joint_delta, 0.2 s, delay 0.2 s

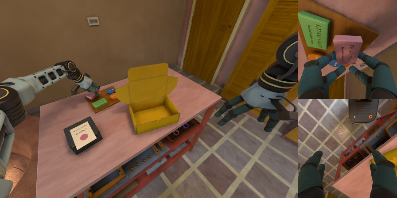R joints 129 59 -107 112 -66 98 142, 413 -239 219, 0 0 -100, 0 100 0, 112, tips 19 -66 131, 19 66 131, -19 66 131, -19 -66 131. L joints 97 50 -112 46 -62 57 61, 662 458 66, 44 -14 -89, 30 95 0, 44, tips 19 29 130, 19 -31 131, -19 -12 127, -19 12 127. Torso joints 622. Base. Head 10 41. Camera 137 15 510, 74 13 -66, 17 -99 0

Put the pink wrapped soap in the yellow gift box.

L528501502502491528509485t500487497i500520495m500499500r500501501 B500500500
